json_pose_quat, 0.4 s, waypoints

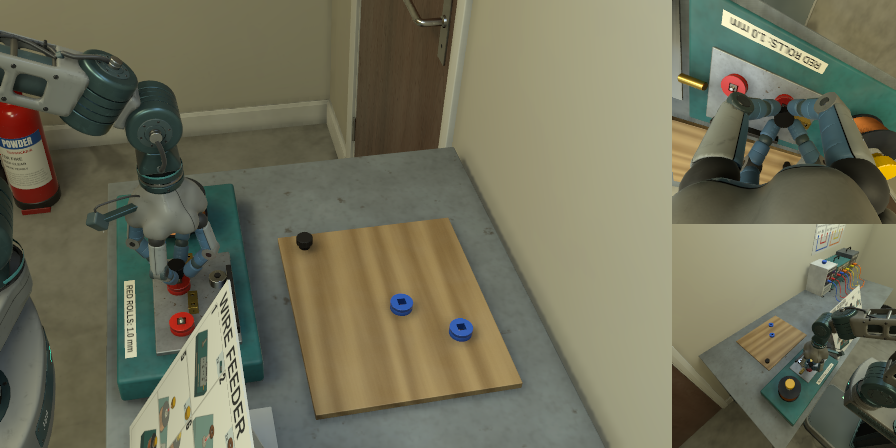R 363 173 106, 0 0 -100, 37 93 0, 21, tips 0 -19 157, 20 0 157, 0 21 157, -21 0 156. Base. Camera 397 -698 959, 17 72 -67, 98 -21 2
{"arm": {"position": [0.363, 0.173, 0.106], "rotation": [0.001, 0.191, 0.982, 0.000], "gripper": 0.021, "thumb": [0.000, -0.019, 0.157], "index": [0.020, 0.000, 0.157], "middle": [0.000, 0.021, 0.157], "ring": [-0.021, 0.000, 0.156]}, "base": [0.000, 0.000, 0.000]}

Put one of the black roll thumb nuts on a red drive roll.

{"arm": {"position": [0.361, 0.172, 0.103], "gripper": 0.006, "thumb": [0.000, -0.010, 0.152], "index": [0.004, 0.000, 0.149], "middle": [-0.001, 0.005, 0.149], "ring": [-0.006, 0.000, 0.149]}}
